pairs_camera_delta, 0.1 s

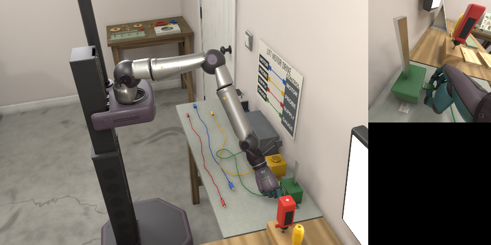R 373 284 1334, 48 70 53, 8 56 -82, 5, tips 16 33 107, 18 60 109, 6 45 63, -10 43 56, -22 41 51. Base. Camera 1044, -7 -82 -56

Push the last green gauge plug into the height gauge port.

position x=+11 y=-3 z=+1 rotation rx=-0.1 ry=+0.0 rz=-0.3 grip=-5 thumb thumb_x=+4 thumb_y=+20 thumb_z=-13 index index_x=+5 index_y=-21 index_z=-15 middle middle_x=+0 middle_y=+0 middle_z=+0 ring ring_x=+0 ring_y=+1 ring_z=-1 little little_x=+0 little_y=+0 little_z=+0 | base forward=+0 left=+0 turn_left=+0.0
